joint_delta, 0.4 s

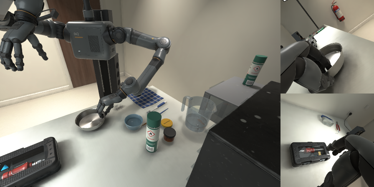R joints 95 43 -61 87 -112 89 -118, 576 30 343, 0 0 -100, 100 0 0, 96, tips 17 -13 122, 29 106 124, 6 107 125, -18 107 121. L joints 5 83 -45 111 -22 16 81, 466 220 33, 18 -31 -93, -62 70 -35, 7, tips 16 -37 123, 25 -62 124, 6 -59 124, -14 -63 121. Torso joints 600. Camera 964 511 489, -84 -15 -52, -17 98 1

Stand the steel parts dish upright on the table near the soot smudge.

R500501500500500500500500 L601607436558484495615535t500519501i501486500m500483500r499486500
